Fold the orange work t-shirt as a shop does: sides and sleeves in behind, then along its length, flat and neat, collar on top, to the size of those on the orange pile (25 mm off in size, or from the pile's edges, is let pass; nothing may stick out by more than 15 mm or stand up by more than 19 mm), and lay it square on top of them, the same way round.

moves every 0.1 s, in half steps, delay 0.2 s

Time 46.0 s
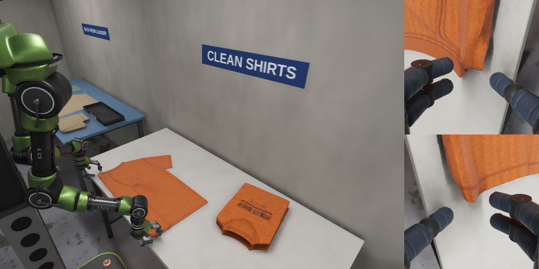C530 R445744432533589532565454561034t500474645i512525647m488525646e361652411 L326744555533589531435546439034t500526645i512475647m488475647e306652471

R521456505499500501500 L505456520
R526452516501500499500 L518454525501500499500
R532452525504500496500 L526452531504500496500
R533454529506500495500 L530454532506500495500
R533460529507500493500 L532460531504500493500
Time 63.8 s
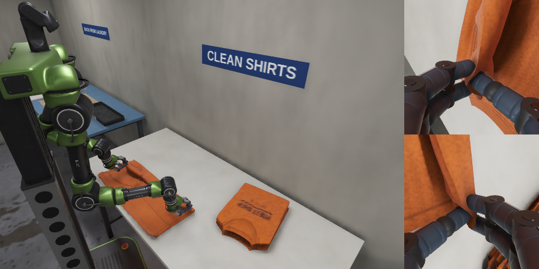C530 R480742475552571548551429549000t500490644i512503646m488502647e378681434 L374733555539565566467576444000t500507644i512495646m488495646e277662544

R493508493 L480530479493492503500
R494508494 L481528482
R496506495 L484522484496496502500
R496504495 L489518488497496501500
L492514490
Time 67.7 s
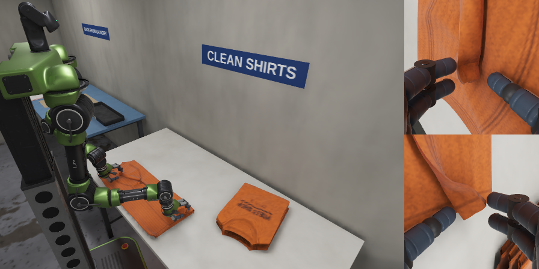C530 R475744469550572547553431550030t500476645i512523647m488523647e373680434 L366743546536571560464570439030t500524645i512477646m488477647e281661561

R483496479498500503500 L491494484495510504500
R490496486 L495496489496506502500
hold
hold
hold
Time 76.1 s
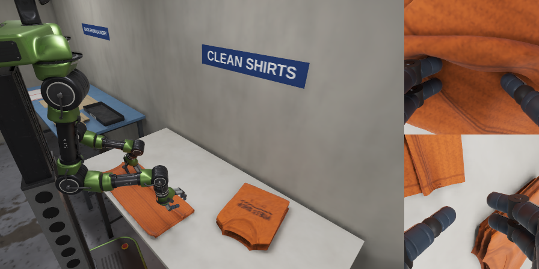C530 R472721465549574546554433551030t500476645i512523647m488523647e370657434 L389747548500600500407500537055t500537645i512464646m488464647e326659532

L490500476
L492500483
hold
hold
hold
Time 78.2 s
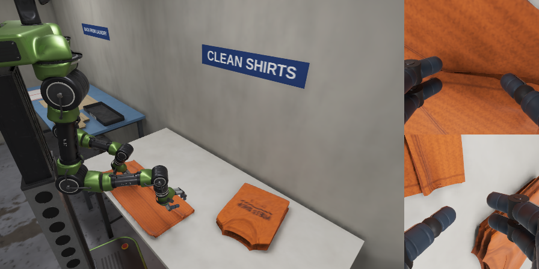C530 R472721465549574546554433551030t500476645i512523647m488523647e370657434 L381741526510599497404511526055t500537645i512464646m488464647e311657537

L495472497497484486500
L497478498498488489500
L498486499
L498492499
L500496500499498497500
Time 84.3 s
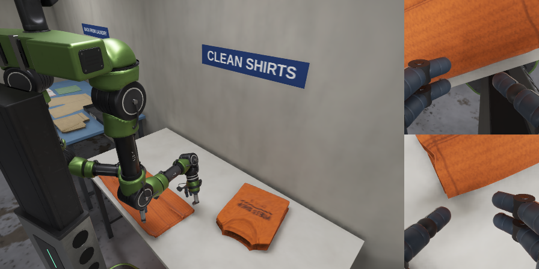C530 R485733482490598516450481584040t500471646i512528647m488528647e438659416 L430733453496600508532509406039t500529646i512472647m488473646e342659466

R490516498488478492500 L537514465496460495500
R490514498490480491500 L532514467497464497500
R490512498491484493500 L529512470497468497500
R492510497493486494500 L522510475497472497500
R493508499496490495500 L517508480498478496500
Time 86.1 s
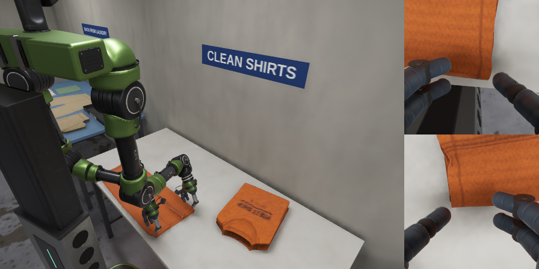C530 R483738482497600502432496573040t500471646i512528647m488528647e439659417 L441738442497600502568504427039t500529646i512472647m488473646e348659465

R496502500 L497502499
R496506500499500498500 L496506500499500498500
R494514501 L494514501
R494520501497500497500 L492522501497500497500
R494524501497500497500 L492526501497500497500
R494526501497500497500 L494528501497500497500
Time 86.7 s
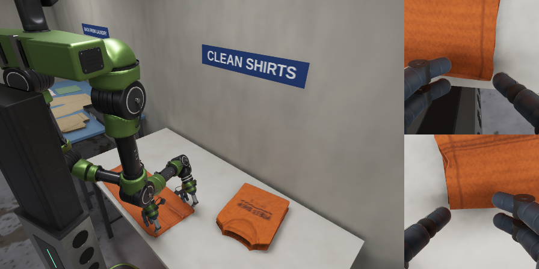C530 R482740482498600502432497573040t500471646i512528647m488528647e439659418 L440740442498600502568503427039t500529646i512472647m488473646e347659465

R494528501 L494528501
R496528502499500498500 L496528500
R496528500 L495530498499500498500
R497528499 L497528499
R497522499 L497524499
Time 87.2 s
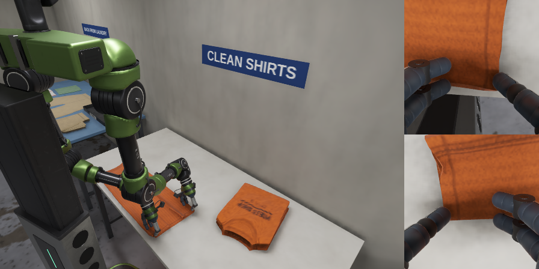C530 R482746482500600500432500573040t500471646i512528647m488528647e440659420 L440746443499600500568501427039t500529646i512472647m488473646e348659465

R497516499 L499516498
hold
hold
L497502499
Ri500501500
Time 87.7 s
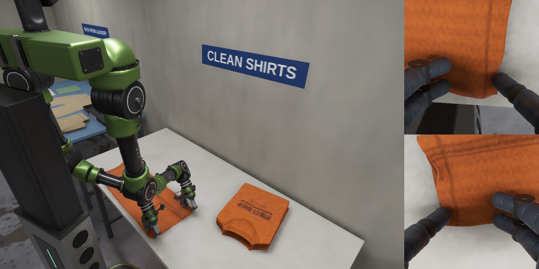C530 R481749482500600500432500573040t500471645i512527646m488528646e441659421 L440749443500600500568500427040t500529646i512472647m488472646e349659465

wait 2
R499504498501500502500t500505500i500496500m500495500 L497502499503500501500t500495500i500505500m500504500
R499504498503500503500 L497504499503500503500
R497504499t500505500 L497504499503500503500t500495500i500505500m500504500
R496504500t500505500i500496500m500495500 L496504502t500495500i500505500m500504500
R493504503i500496500m500495500 L494502502t500495500i500505500m500504500
R493504505t500504500m500495500 L493502505t500495500m500504500
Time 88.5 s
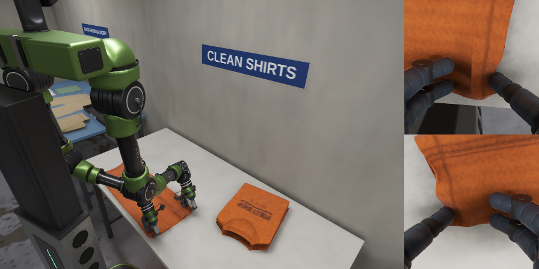C530 R481749482499600501432498573031t500476645i512524646m488524647e440659421 L439749443498600502568502427031t500524646i512476646m488476646e350659465

R493504505501500502500t500504500i500496500m500495500 L492502506t500495500i500505500m500504500
R493504503t500504501i500496501m500495500 L492502506t500495500m500504500
R493504503t500504501m500495500 L492502506t500495500i500504501m500504501
R491504504t500504501i500496501m500495500 L493502505t500494500i500504501m500504501
Rt500505500i500495500m500495500 L493502505t500494499i500504500m500504500
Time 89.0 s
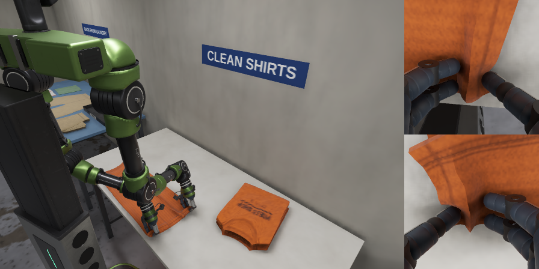C530 R480749483498600502432498573019t500482645i512519646m488518647e441659422 L438749444498600502568503427018t500517646i512482646m488482646e349659465

R493506503t500505500i500495500m500494500 L493504505t500494500i500505500m500505500
R493506505t500505500i500495500m500494500 L493504505t500494500i500505500m500505500
R492506506t500500499i500495500m500494500 L492504506t500494500i500505500m500505500
R491506504t500499500i500494500m500493500 L492504506t500499499i500506500m500506500
R493506503i500494500m500493499 L492504506i500506499
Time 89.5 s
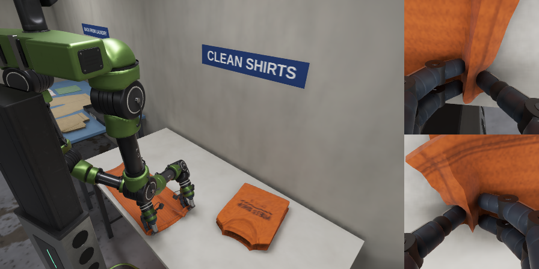C530 R479749484498600502432498573009t500486646i512513647m488512647e441659422 L438749445498600502568502427008t500512647i512486647m488487647e348659465

Ri500494500m500493499 Li500507499m500506499
R496506500i500494500m500492499 Li500506499m500507499
Ri500493499 Li500506500
Ri500493499 Li500501499m500506499
Rt500507498i500494498m500493497 Lt500490496i500506497m500506497
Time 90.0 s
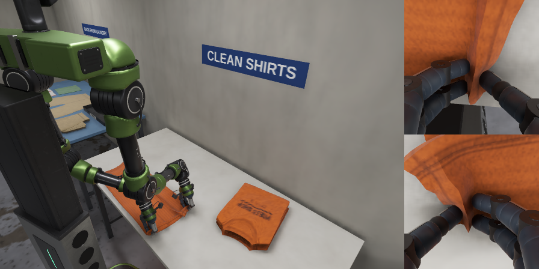C530 R479749485498600502432498573007t500482646i512508648m488506648e441659423 L437749446498600502568502427007t500516647i512491647m488491647e347659466

Rt500518493i500488494m500486493 Lt500479491i500514494m500513494
Rt500527486i500481489m500479488 Lt500471484i500521489m500520489
Rt500529485i500479488m500477487 Lt500470483i500523488m500522488
Rt500528485 Li500522489m500521489
hold
hold
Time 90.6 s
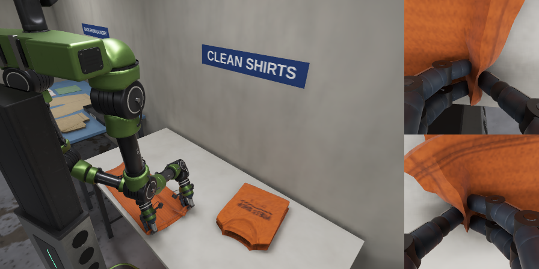C530 R478749486498600502432497573001t500485645i512503646m488503647e441659423 L437749446498600502568502427003t500513646i512492646m488493646e347659466

R497504497 L496502502
R496500500 L496498502501500502500
R494494502501500502500 L493492503
R493486505503500503500 L492484506503500503500
R490476507 L489476509503500503500
R487468510504500505500 L485468511504500505500t500472484
R482460514507500506500 L482460514507500506500
R480454519508500508500 L479454518508498508500
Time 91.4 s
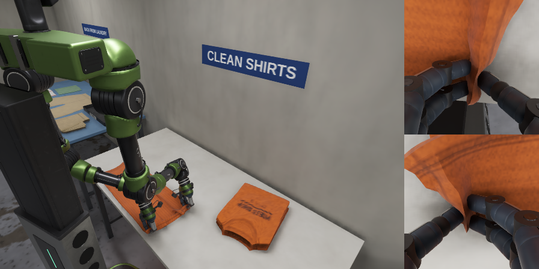C530 R478747487497600503432496573001t500485645i512503646m488503647e440659421 L435747447497600503568505427003t500513646i512492646m488493646e344659466

R479452522509500507500 L476452521509498507500
R475452524510500509500 L475452524510500509500
R473454524511498511500 L473454524511500511500
R472454525511498511500 L472456527511500511500
R472456527511500511500t500526486 L472456527511500511500
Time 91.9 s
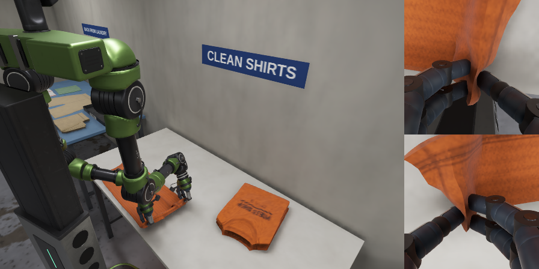C530 R473738491492599509432488573001t500486645i512504646m488503647e439659419 L431737451492599509568512428003t500513645i512492646m488493646e340659466

R470456528512500512500 L470456528512500512500
R471456528512500512500 L471458528512500512500
R471456528512500512500 L469458529512500512500
R471458530511500511500 L471458528511500511500
R469458530511500511500 L470458528513500510500
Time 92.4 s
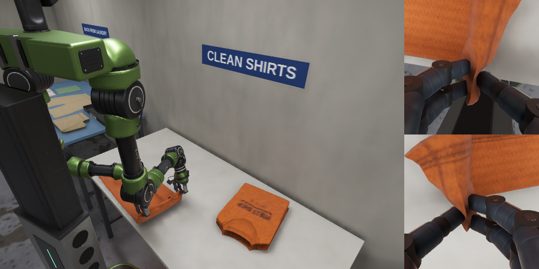C530 R468729497484597517433477571001t500486645i512504646m488503647e439659418 L425729457484597516567523429003t500512645i512491647m488493646e337659466

R469458530511500511500 L471460528511500511500
R469458529511500511500 L469460530511500511500
R469460529511500511500 L468460531511500511500
R469462530510500509500 L467462529511500511500
R471464528508500509500 L470464526510500509500
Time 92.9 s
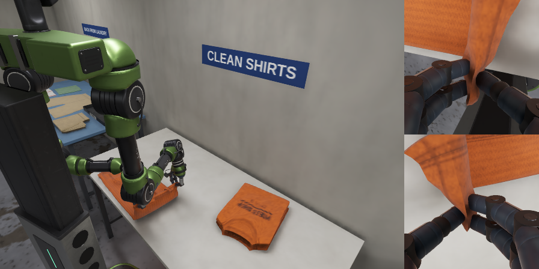C530 R462720503477594524436467569001t500486645i512504646m488503647e439659419 L419720464478595523565532431003t500512645i512491647m488493647e334659466

R473468524508500508500 L473468524510500509500
R478474520507500506500 L478474520
R483478516507500506500 L483480516505500507500
R487484510 L487486510504500505500
R490490507 L490490507
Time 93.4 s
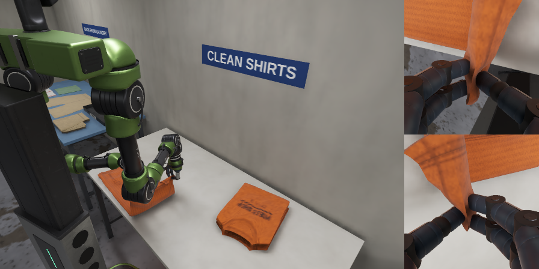C530 R457714509473592529437460567000t500486644i512504646m488503647e440659421 L414714469473592529563540433003t500512645i512491647m488492647e332659466

hold
hold
hold
R499498498
hold
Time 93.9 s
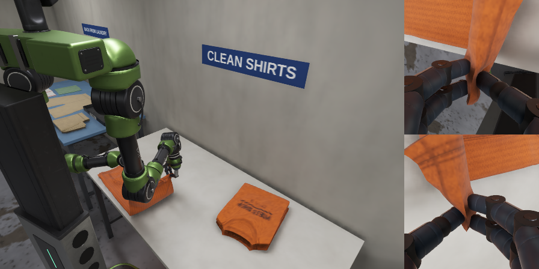C530 R455712511471591531438458566000t500486644i512504646m488503647e440659421 L413712471471591531562542434003t500512645i512491647m488492647e332659466

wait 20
B501503500
B504510500
B508521500
B512532500
B515542500
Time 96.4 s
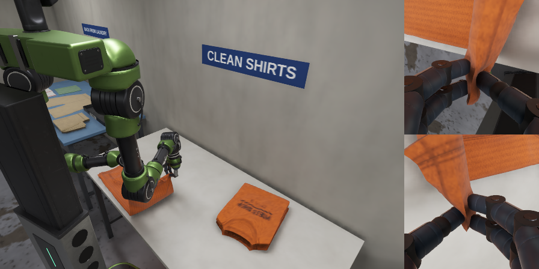C530 R453712513471590531438457566000t500486644i512504646m488503647e437659425 L411712473471590531562543434003t500512645i512491647m488492647e329659470

B518550500
B521557500
B522561500
B523562500
B523561500
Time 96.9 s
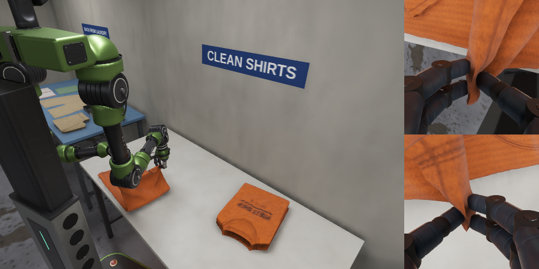C530 R432712535471591531438458566000t500486644i512504646m488503647e417659446 L390712495471591530562542434003t500512645i512491647m488492647e309659491

B522559500
B520556500
B518549500
B515541500
B512532500
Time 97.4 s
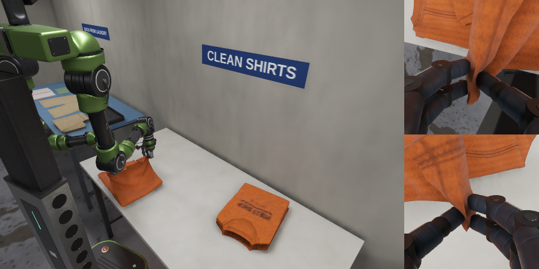C530 R410712559471591530438458566000t500486644i512504646m488503647e395659470 L367712519471591530562542433003t500512645i512491647m488492647e287659515

B508521500
B504509500
hold
hold
hold
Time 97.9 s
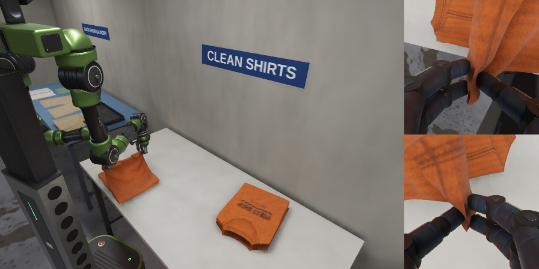C530 R403712567471591530438458566000t500486644i512504646m488503647e388659477 L360712527471591530562542434003t500512645i512491647m488492647e280659522

hold
hold
hold
hold
hold
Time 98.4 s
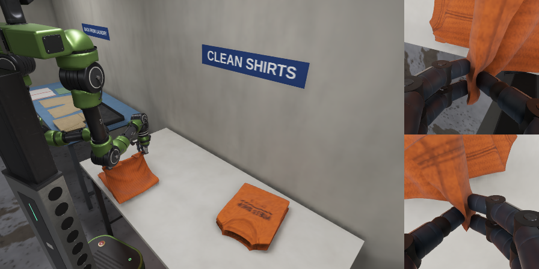C530 R403712567471591531438458566000t500486644i512504646m488503647e388659477 L361712527471591530562542434003t500512645i512491647m488492647e280659522

hold
hold
hold
hold
hold
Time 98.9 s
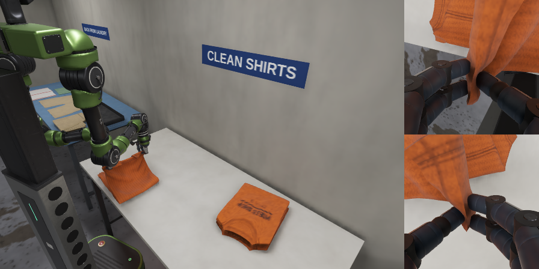C530 R403712566471591531438458566000t500486644i512504646m488503647e388659477 L361712527471591531562542434003t500512645i512491647m488492647e280659522

hold
hold
hold
hold
hold
hold
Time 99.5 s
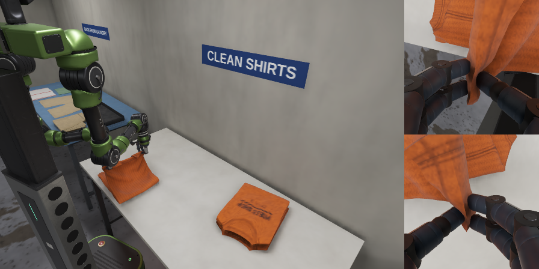C530 R403712566471591531438458566000t500486644i512504646m488503647e388659477 L361712527471591530562542434003t500512645i512491647m488492647e280659522

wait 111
R498500501 L497502499
R496504502499500498500 L496504502499500498500
R492508506 L491510504
R488514507497500497500 L488514507497500497500
R483520512495500493500 L483522512495500493500
R479526513492500492500 L480528515492500492500
R477532516492500491500 L477534516492498491500
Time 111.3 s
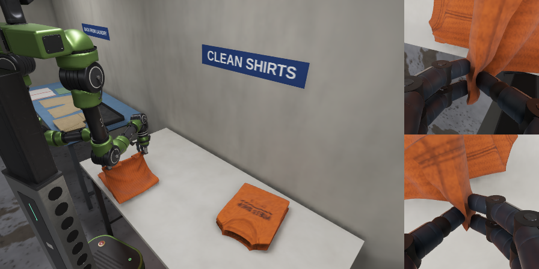C530 R402714568472591530438459567001t500486644i512504646m488504648e388659479 L360714527472591529562541433003t500512645i512491647m488492647e277659522

R474536520492498491500 L476536519492498491500
R474538522492498491500 L474538522491500489500
R474540522489500489500 L474540522491500489500
R476538521489500489500 L476540521489500489500
R476540521488500488500 L476542521488500488500
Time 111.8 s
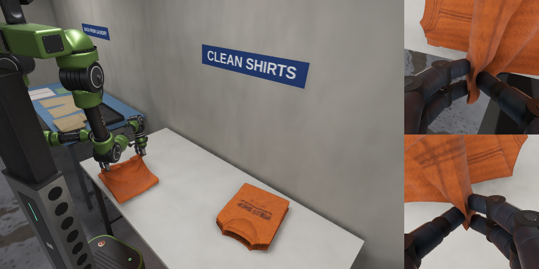C530 R398721571478595524435468569001t500486644i512504646m488503648e388658486 L355721531478595523565532431003t500512645i512491647m488492647e270657520

R476540521488500488500 L476542521488500488500
R479540522488500488500 L476542521488500488500
R478540520486500488500 L478542520488500488500
R478540520486500488500 L478542520488500488500
R478540520489500489500 L476542521488500488500
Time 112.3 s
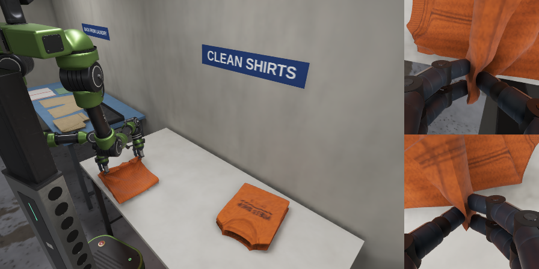C530 R393730576486598515433479571000t500486644i512504646m488503647e387656496 L351730536485598515567521429002t500512645i512492647m488492647e266656515

R476540521489500489500 L479540522488500488500
R478538520489500489500 L478538520489500489500
R480536519490500491500 L480536519492500491500
R483530516492500492500 L483530516492500492500
R486524513495500493500 L486526513495500493500
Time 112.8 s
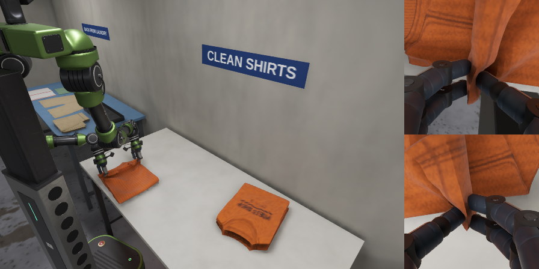C530 R389738580494600507432491572000t500486644i512504646m488503647e384652509 L347738540493600507568509427002t500512645i512492647m488492647e266656510

R491516508496500495500 L491518508496500495500
R493510505 L493512505
L496506502
hold
hold
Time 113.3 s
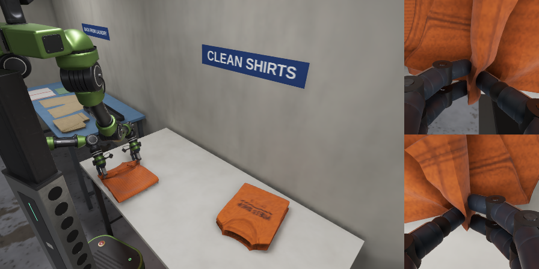C530 R387743583497600503432496573000t500486644i512504646m488503647e383648517 L345743543497600503568504427002t500512645i512492647m488492647e268656508

hold
hold
hold
R501500497
R503500497 L501500497
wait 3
R498500501499500498500 L498498501499500498500
